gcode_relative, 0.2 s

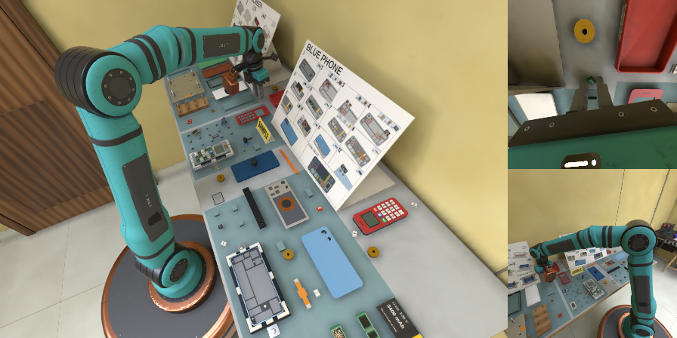R 402 611 16, 0 0 -100, 60 -80 0, 17. Camera 496 -282 646, -13 62 -77, 99 2 -15

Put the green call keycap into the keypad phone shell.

G91 G1 X-0.6 Y0.2 Z0.3 A-0.1 B0.2 C0.0 S13.9
